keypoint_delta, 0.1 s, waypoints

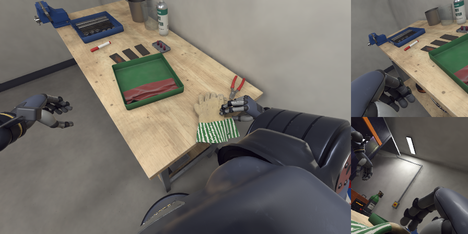R 184 455 328, -86 47 18, -46 -88 10, 22, tips 15 23 124, 23 60 125, 6 60 125, -10 41 59, -22 40 54. L -326 368 257, 20 92 33, 36 24 -90, 36, tips 15 -21 124, 21 -73 126, 4 -73 125, -13 -73 122, -28 -75 109. Camera 526, 0 82 57, 100 0 0

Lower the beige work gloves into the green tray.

R491486503493485505507511502t501522494i498489496m499489495r500500500l500500501 L500500500501502497498499505t500500500i500499500m500499500r500500500
